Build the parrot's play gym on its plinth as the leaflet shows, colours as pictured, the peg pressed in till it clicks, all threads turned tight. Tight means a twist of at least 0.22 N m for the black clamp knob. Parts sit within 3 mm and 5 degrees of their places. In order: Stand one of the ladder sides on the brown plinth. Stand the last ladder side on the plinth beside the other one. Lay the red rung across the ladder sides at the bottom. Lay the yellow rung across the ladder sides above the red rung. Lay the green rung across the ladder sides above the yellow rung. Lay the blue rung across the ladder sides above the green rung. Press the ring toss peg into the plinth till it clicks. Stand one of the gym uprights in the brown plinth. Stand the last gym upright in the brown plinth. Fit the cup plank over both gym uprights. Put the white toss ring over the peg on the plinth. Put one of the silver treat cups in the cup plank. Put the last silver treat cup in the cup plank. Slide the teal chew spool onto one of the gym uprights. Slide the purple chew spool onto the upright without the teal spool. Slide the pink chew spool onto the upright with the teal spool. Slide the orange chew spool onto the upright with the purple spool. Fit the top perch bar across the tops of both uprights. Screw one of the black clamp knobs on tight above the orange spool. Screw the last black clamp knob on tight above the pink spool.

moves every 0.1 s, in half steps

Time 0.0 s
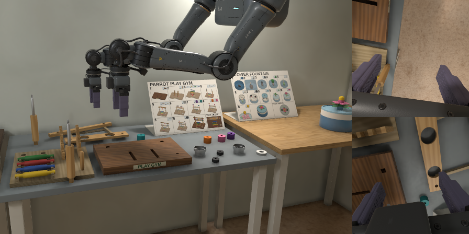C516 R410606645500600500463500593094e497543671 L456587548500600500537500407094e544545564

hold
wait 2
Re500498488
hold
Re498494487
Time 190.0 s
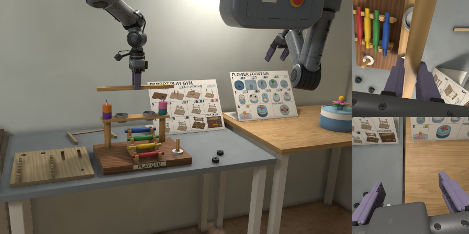C516 R623552684474587543585500552094e628557589 L460583636499600502464498593023e435486573

hold
hold
hold
L502512499499500498500
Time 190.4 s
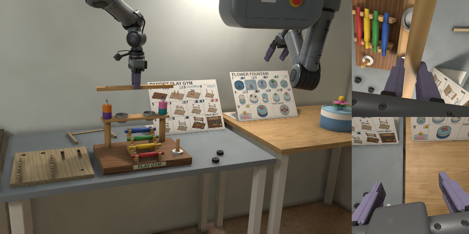C516 R622552685474587543585500552094e628557589 L459583636499600502464498593023e434486573

L502526496498500497500
L502532496498500497500
L501528497498500497500
L500516500
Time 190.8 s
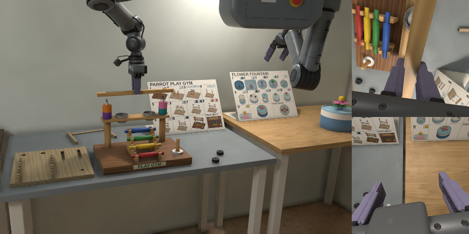C516 R623552685474587543585500552094e628557589 L460590636501600500463501593023e435488574

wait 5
L498498501
hold
hold
hold
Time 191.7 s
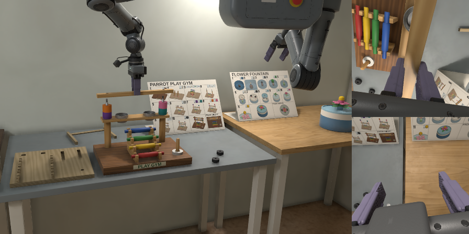C516 R623552685474587543585500552094e628557589 L459590636502600500464501593023e435488574

L498508501
L498518501
L500522500
L500524500
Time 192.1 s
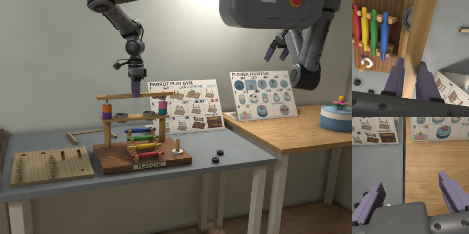C516 R623552685474587543585500552094e628557589 L459593636502600500463501593023e435490575

L499524498
L500522500
L500522500
L500520500
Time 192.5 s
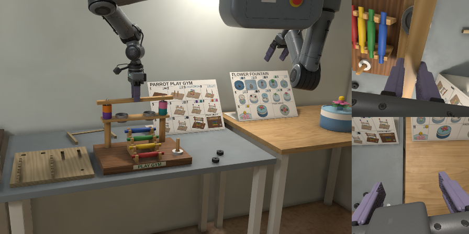C516 R623552685474587543585500552094e628557589 L459598636502600500463501593023e436492576

hold
L503502501
L502502499
hold
L502502499501500497513
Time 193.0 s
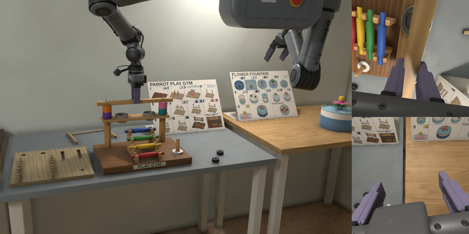C516 R623552685474587543585500552094e628557589 L459600636501600500463500593023e436492577

hold
hold
L500502500500500500500
L498496501500500500500
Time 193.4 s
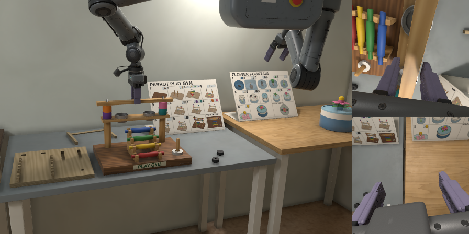C516 R623552685474587543585500552094e628557589 L459600636501600500463500593036e436493577

L500478500
L507462496500500500522
L533464474
L563478450
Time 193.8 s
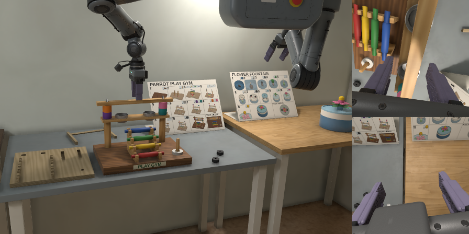C516 R622552685474587543585500552094e628557589 L462594634501600500463500593058e435490574

L581498440
L587516443
L592532454
L593544463
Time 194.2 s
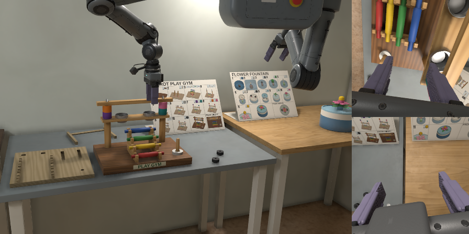C516 R623552685474587543585500552094e628557589 L481596621501600500463500593058e436493573

L592554473e520554542
L590560480
L587562484
L586564485
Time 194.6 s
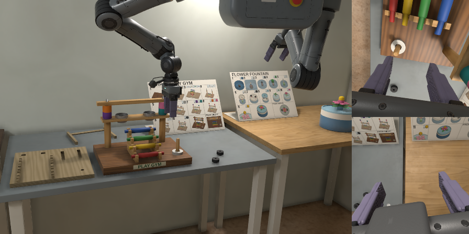C516 R623552685474587543585500552094e628557589 L501609617501600500463500593058e442506583

L587566487
L588566488
L587566487
L587564487501500502500e562566533
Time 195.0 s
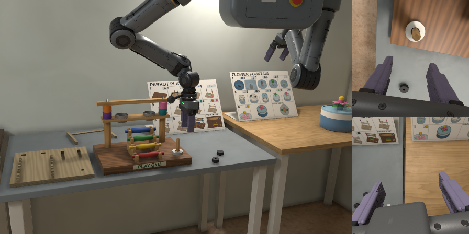C516 R623552685474587543585500552094e628557589 L520624614501600500463501593058e454523590

L585564488
L586564489
L587566487
L582562487
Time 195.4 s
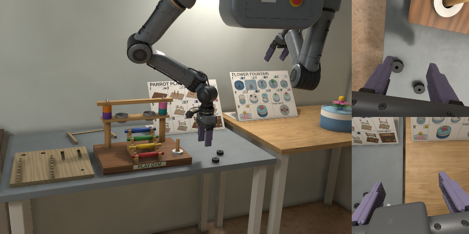C516 R623552685474587543585500552094e628557589 L539639611500600500463500593058e470537595

L566548491
L543532493
L521516496
hold
